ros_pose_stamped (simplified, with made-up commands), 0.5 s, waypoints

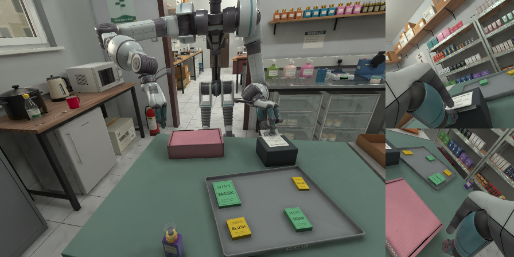R 701 -241 155, -7 -3 -100, 91 41 -8, 5, tips 21 40 153, 24 76 155, 8 55 93. L 672 225 93, 63 10 -77, -69 -38 -62, 0, tips 22 -43 153, 25 -71 155, 9 -54 93. Base. Camera 1409 -10 479, -89 -12 -45, -10 99 -7
right_pose: {position: {x: 0.7008, y: -0.2414, z: 0.1546}, orientation: {x: -0.544, y: -0.838, z: 0.033, w: 0.023}}
right_gripper: {position: 0.0049}
right_thumb: {thumb_x: 0.0212, thumb_y: 0.0402, thumb_z: 0.1530}
right_index: {index_x: 0.0236, index_y: 0.0761, index_z: 0.1547}
right_middle: {middle_x: 0.0082, middle_y: 0.0547, middle_z: 0.0927}
left_pose: {position: {x: 0.6721, y: 0.2253, z: 0.0933}, orientation: {x: -0.790, y: 0.510, z: -0.252, w: 0.228}}
left_gripper: {position: 0.0000}
left_thumb: {thumb_x: 0.0218, thumb_y: -0.0430, thumb_z: 0.1532}
left_index: {index_x: 0.0246, index_y: -0.0706, index_z: 0.1551}
left_middle: {middle_x: 0.0089, middle_y: -0.0542, middle_z: 0.0929}
base: {forward: 0.0000, left: 0.0000, turn_left: 0.000}

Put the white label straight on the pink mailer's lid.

right_gripper: {position: 0.0051}
right_thumb: {thumb_x: 0.0207, thumb_y: 0.0396, thumb_z: 0.1532}
right_index: {index_x: 0.0233, index_y: 0.0766, index_z: 0.1548}
left_pose: {position: {x: 0.6694, y: 0.2229, z: 0.0916}, orientation: {x: -0.790, y: 0.510, z: -0.252, w: 0.228}}
left_thumb: {thumb_x: 0.0220, thumb_y: -0.0490, thumb_z: 0.1525}
left_index: {index_x: 0.0256, index_y: -0.0626, index_z: 0.1537}
left_middle: {middle_x: 0.0089, middle_y: -0.0542, middle_z: 0.0931}
